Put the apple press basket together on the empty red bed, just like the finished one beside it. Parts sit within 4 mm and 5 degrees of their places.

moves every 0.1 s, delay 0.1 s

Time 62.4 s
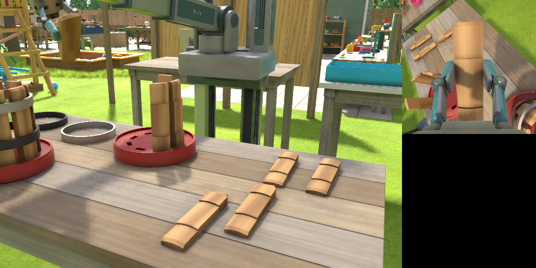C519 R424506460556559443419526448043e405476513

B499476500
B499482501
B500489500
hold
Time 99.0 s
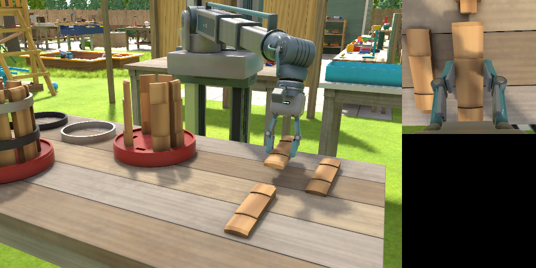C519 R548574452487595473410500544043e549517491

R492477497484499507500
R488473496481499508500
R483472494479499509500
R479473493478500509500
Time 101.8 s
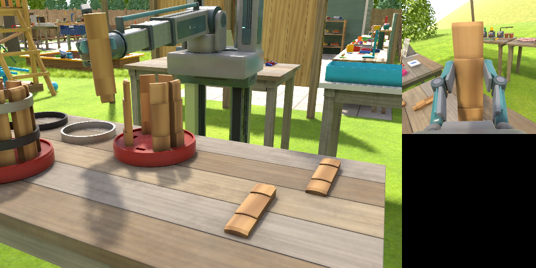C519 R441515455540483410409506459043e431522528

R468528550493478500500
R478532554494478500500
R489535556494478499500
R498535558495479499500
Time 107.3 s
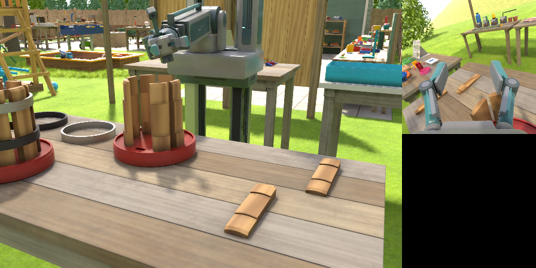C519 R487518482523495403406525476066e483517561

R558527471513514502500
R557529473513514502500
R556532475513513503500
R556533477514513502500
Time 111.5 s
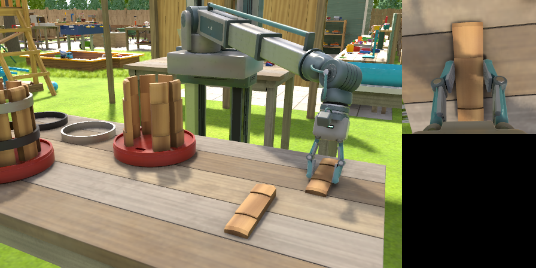C519 R571585441483594470413500549043e571529481

R500476500
R500469500
R500470500
R500479500
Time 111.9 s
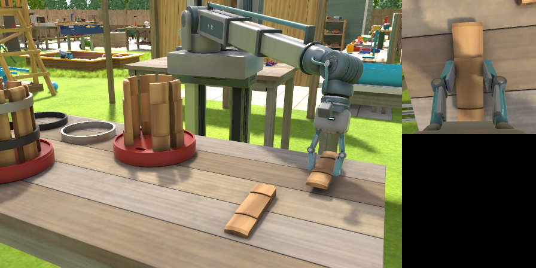C519 R571578441483594470413500549043e571521481

hold
hold
hold
hold
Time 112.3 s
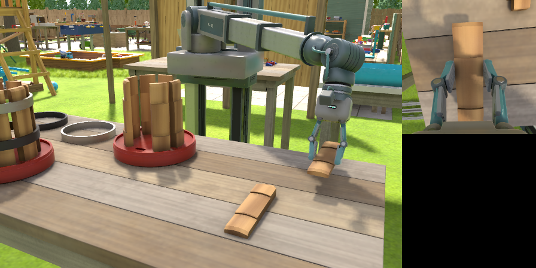C519 R571574441483594470413500549043e571519481

R497491503497501504500
R492482506493503508500
R485475512490506512500
R478475518487507515500
R470479524487508516500
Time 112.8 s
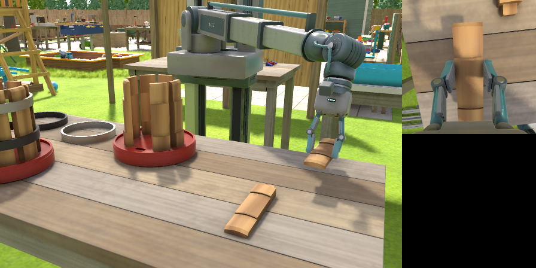C519 R568568444473589464415496553043e573516489

R466481528486508517500
R463483531486508518500
R462484532486508518500
R461485533486508518500
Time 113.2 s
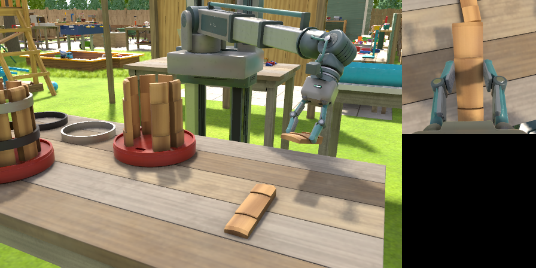C519 R556562453453575453422489562043e572518504

R461485533486508517500
R461486534486508517500
R461486534486508517500
R461486534485508517500
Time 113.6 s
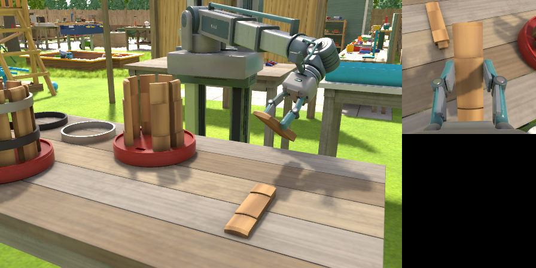C519 R542557465435555448431485571043e568523518

R460486534485508518500
R460486534485508518500
R460487534486508517500
R461487534486508517500
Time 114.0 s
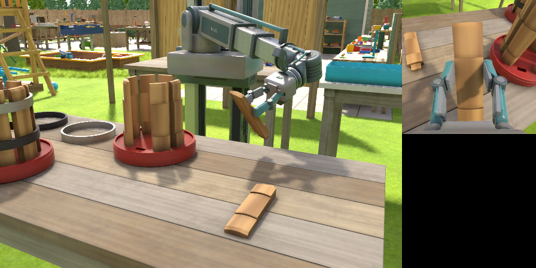C519 R529552476421530447441485579043e562531530

R461487534486508517500
R462487534486508517500
R461487533485508517500
R461488532485508517500
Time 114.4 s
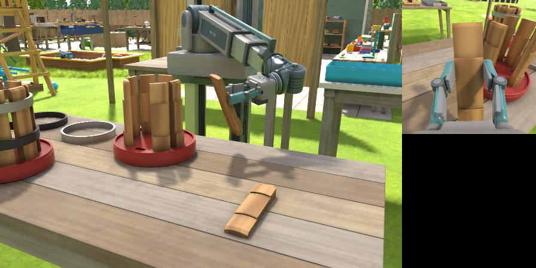C519 R515548488413505452451489587043e554540539

R461490530486508517500
R462493525486508517500
R463497519487507516500
R465503509489506513500
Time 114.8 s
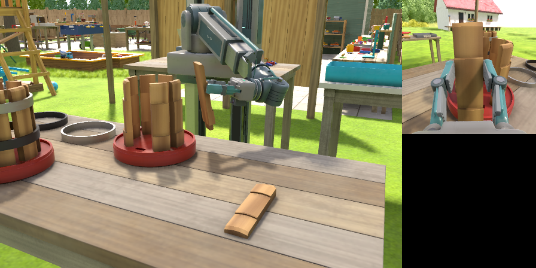C519 R502544498410479461461495592043e543549542

R467509501492504510500
R471514495
R477516493
R486512495
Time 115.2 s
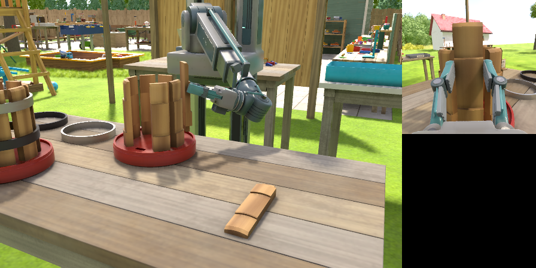C519 R491547499412465468466500594043e534558539

hold
hold
hold
hold
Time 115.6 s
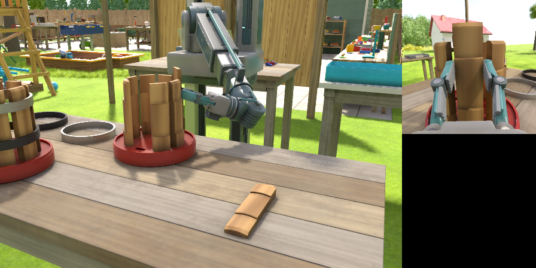C519 R488550498412466468466500594043e533559538

R500502501
R500504501499501500500
R500507501
R500508500
R500509500
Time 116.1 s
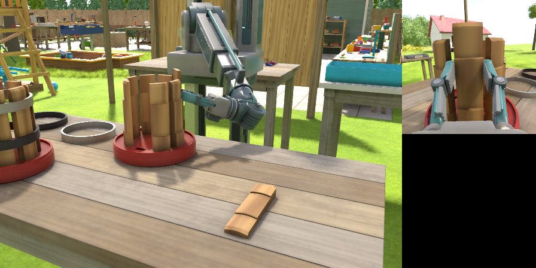C519 R488552498412465469467500594043e533561538

R500510500
R500511500
R500511500
hold
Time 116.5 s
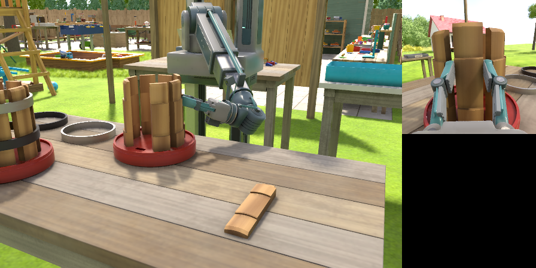C519 R488555498412465469466500594043e533564537

R500504500
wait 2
R500501500500500499510
R500501500500500499506
hold
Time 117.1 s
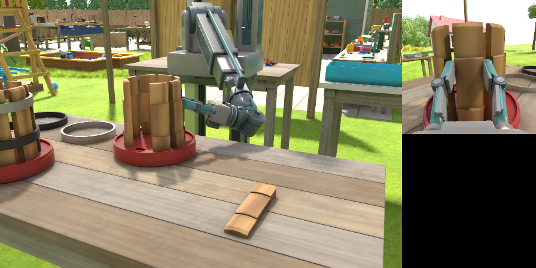C519 R488556498412465469467500594043e533564537

R500501500
hold
hold
hold
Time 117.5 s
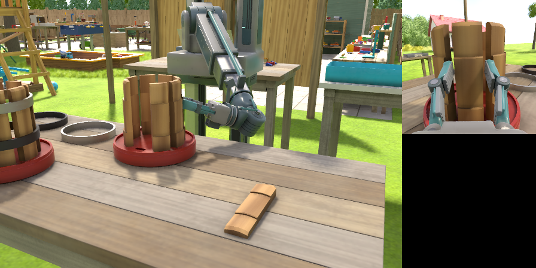C519 R488556498411466469467501594049e533564537

hold
hold
hold
hold
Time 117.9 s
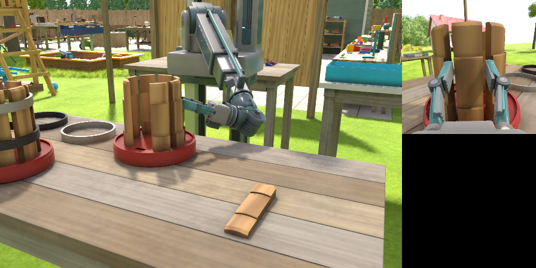C519 R488556498411466469467501594049e533564537

R512495504
R523490508500500500485
R527486510497502495500
R522486508494505489500
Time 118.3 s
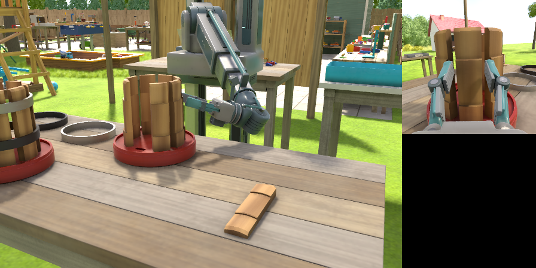C519 R494554500411467469467502594044e538562539

R514485505491507484500
R509484504491509482500
R506483503490509482500
R504482503490510481500
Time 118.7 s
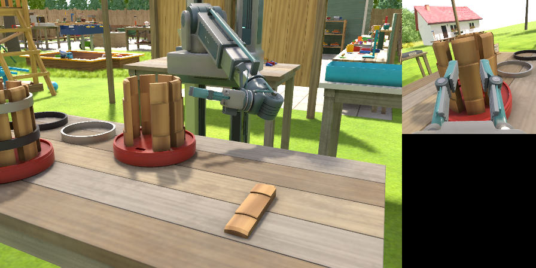C519 R498548502403483481478517596034e545550535

R503482502490510481500
R503482502490510481500
R502482501490509481500
R502483501490509481500
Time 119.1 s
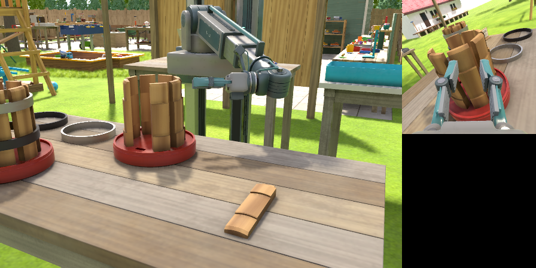C519 R499542502400504493495532595034e548534529

R501483501490510481500
R500484501490510481500
R498486500490510481500
R496487499491510481500
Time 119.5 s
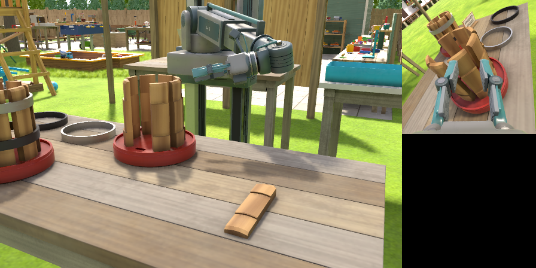C519 R499537503404527503514542590034e546519525

R495489498491510481500
R494490497491510481500
R492492497491510481500
R491492497491510480500
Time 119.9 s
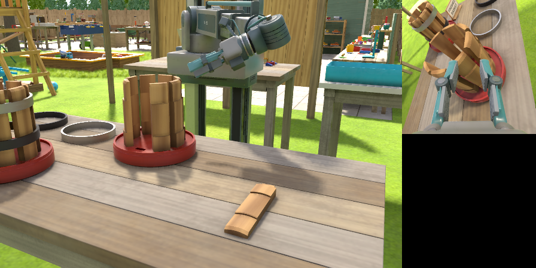C519 R497533502413549510535546582034e540505520

R490493497491510480500
R491494497492510480500
R491496497492510481500
R491497496492510481500
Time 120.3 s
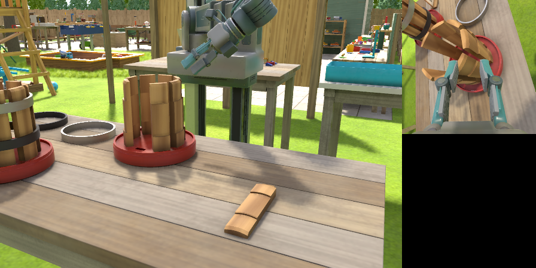C519 R494531501429569513555543572034e530494518

R491498496492510480500
R491498496492510480500
R491498496492510480500
R491498496492510480500
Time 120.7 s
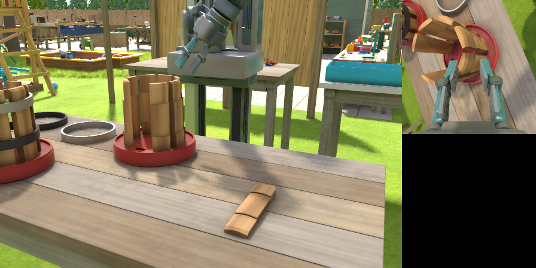C519 R491530499449585513572534560034e518486516

R491497496492510480500
R490497496492510480500
R491497496492510480500
R491498496492510481500
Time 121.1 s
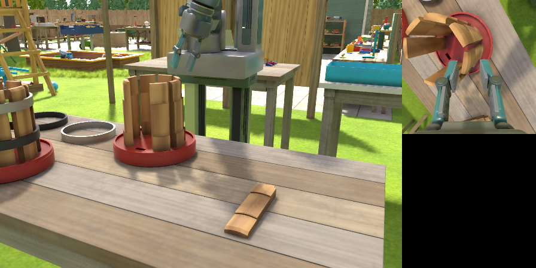C519 R488529498472595510585520548034e504480517

R493499496492510481500
R494501497492510482500
R496502498493508485500
R497502499495506488500
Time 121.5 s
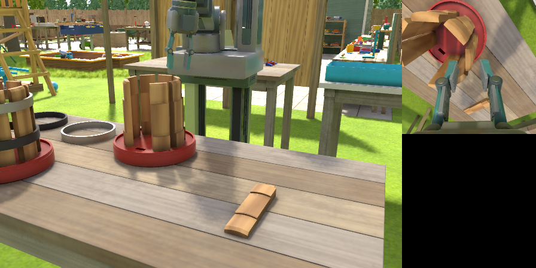C519 R485530497494600503593505537034e491478520

R499501499497504493500
R499501499
hold
hold
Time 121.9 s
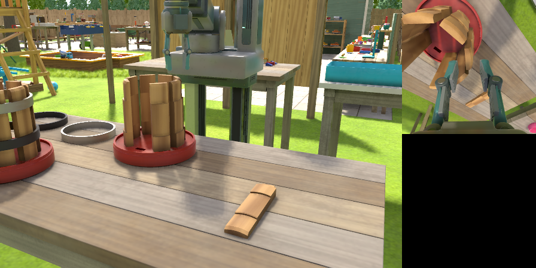C519 R485530497500600500594500533034e488478521

hold
R500511500500499500500
R501522500
R501529500
R500529500500499500500
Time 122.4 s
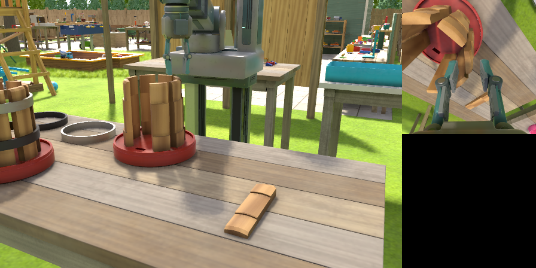C519 R485536496500600500594500534034e488483521

R500523500
R500519500
R500511500
hold
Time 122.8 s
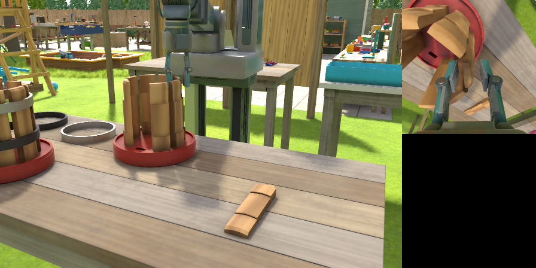C519 R485543496500600500594500535034e488489521

hold
R500500500500500500466
hold
hold
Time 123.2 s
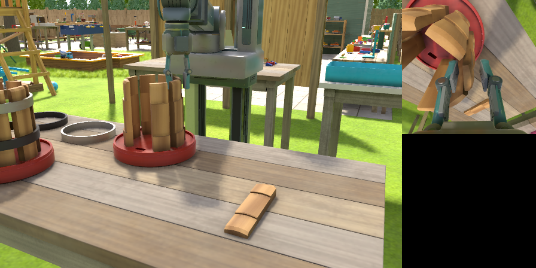C519 R485543496500600500594500535026e488489521

hold
hold
hold
R500499500
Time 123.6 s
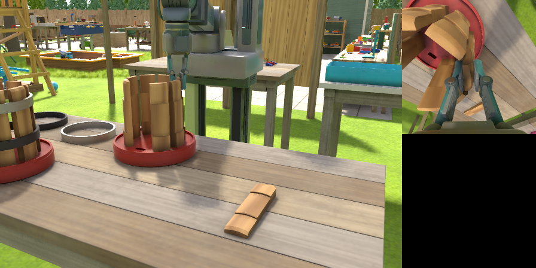C519 R485543496500600500594500535013e488489521

R500492500
R500483500
R500476500
R500475500
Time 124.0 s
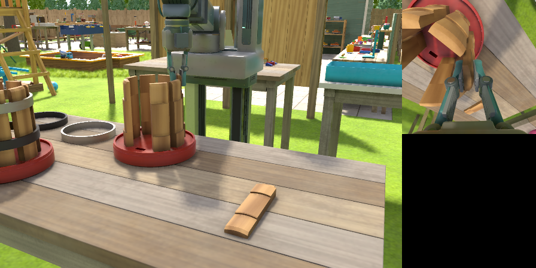C519 R485539496500600500594500535013e488485521

R500481500
hold
hold
hold
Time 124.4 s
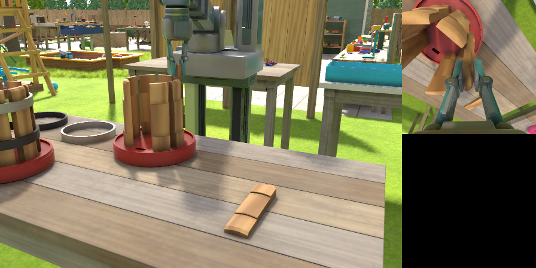C519 R485534496500600500594500535013e488481521

hold
R491499497500504500500
R483499494500508500500
R479499493500514500500
R482499493500519500500
